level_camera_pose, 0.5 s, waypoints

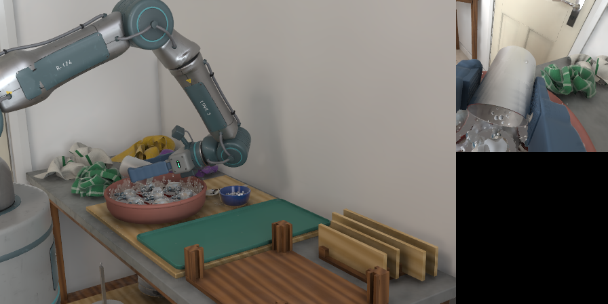R -230 511 1672, -92 26 28, 29 1 96, 58. Base. Camera 622, -1 28 96, 100 4 0
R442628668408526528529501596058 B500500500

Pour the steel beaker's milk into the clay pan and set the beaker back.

R442629668412539527529500596044
